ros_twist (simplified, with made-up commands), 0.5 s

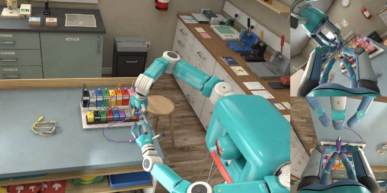R 439 -350 240, 2 -26 -97, 76 -62 18, 10, tips 0 -15 122, 14 0 122, 0 8 119, -9 0 120. L 432 -281 218, 8 -96 25, -100 -8 0, 30, tips 0 22 123, 22 0 123, 0 -22 123, -22 0 123. Base. Camera 774 747 1123, -26 -78 -56, -96 24 12

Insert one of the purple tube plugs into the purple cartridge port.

right_twist: {linear: {x: -0.010, y: 0.072, z: -0.015}, angular: {x: 0.04, y: 0.02, z: 0.04}}
right_gripper: {position: 0.000}
right_thumb: {thumb_x: 0.000, thumb_y: 0.000, thumb_z: 0.000}
right_index: {index_x: 0.000, index_y: 0.000, index_z: 0.000}
right_middle: {middle_x: 0.000, middle_y: 0.000, middle_z: 0.000}
right_ring: {ring_x: 0.000, ring_y: 0.000, ring_z: 0.000}
left_twist: {linear: {x: -0.002, y: 0.001, z: 0.001}, angular: {x: 0.00, y: 0.00, z: 0.02}}
left_gripper: {position: 0.028}
left_thumb: {thumb_x: 0.000, thumb_y: -0.005, thumb_z: 0.000}
left_index: {index_x: -0.003, index_y: 0.000, index_z: 0.000}
left_middle: {middle_x: 0.000, middle_y: 0.006, middle_z: -0.001}
left_ring: {ring_x: 0.003, ring_y: 0.000, ring_z: 0.000}
cmd_vel: {linear: {x: 0.000, y: 0.000}, angular: {z: 0.000}}
